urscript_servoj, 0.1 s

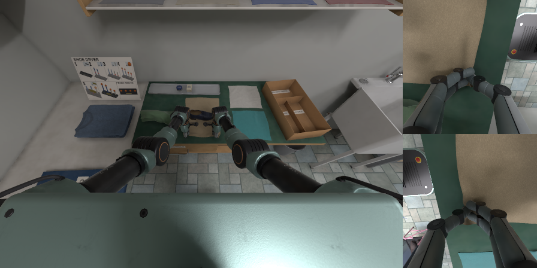R joints 38 -14 31 -11 -68 12, 572 -94 19, 3 1 -100, 100 0 3, 0, tips 0 -8 146, 12 2 147, -12 2 146. L joints 39 -13 29 -11 -67 12, 573 101 17, 2 0 -100, -100 0 -2, 0, tips 0 2 143, 12 0 143, -12 -10 146. Torso joints 889. Base. Head 0 60. Camera 120 0 813, 49 0 -87, 0 -100 0
servoj([0.6583, -0.2371, 0.5441, -0.1984, -1.1910, 0.2127]) # right
rq_move(255) # right
set_thumb([0.000, -0.008, 0.146]) # right
set_index([0.012, 0.002, 0.147]) # right
set_middle([-0.012, 0.002, 0.146]) # right
servoj([0.6823, -0.2247, 0.4989, -0.1907, -1.1762, 0.2084]) # left
rq_move(255) # left
set_thumb([0.000, 0.002, 0.143]) # left
set_index([0.012, 0.000, 0.143]) # left
set_middle([-0.012, -0.010, 0.146]) # left
set_torso([0.889])
set_base([0.000, 0.000, 0.0000])
set_head([0.0003, 1.0516])

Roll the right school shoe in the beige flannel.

servoj([0.6589, -0.2351, 0.5314, -0.1984, -1.1839, 0.2147]) # right
set_thumb([0.000, 0.018, 0.130]) # right
set_index([0.012, -0.019, 0.135]) # right
set_middle([-0.012, -0.017, 0.135]) # right
servoj([0.6837, -0.2245, 0.4921, -0.1887, -1.1745, 0.2090]) # left
set_thumb([0.000, -0.015, 0.132]) # left
set_index([0.012, 0.011, 0.137]) # left
set_middle([-0.012, 0.009, 0.137]) # left
set_base([0.000, 0.000, -0.0001])
set_head([-0.0016, 1.0518])
